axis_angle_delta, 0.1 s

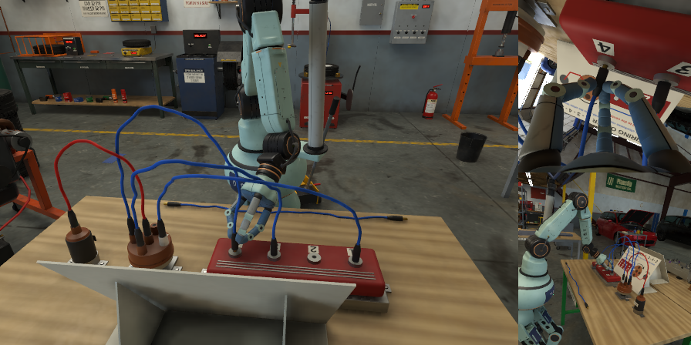R 448 260 119, 81 3 -59, 1 100 7, 5, tips 0 -22 145, 5 1 147, -4 2 147. Base. Camera 900 594 555, -76 -48 -44, -53 85 -1

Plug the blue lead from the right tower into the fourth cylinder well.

position: 0.1 0.0 -0.8; rotation: -0.09 0.84 -0.54 0.2; gripper: 3.7; thumb: 0.0 2.7 -1.5; index: -3.8 -2.0 -3.8; middle: 3.5 -2.0 -3.6
base: 0.0 0.0 0.0
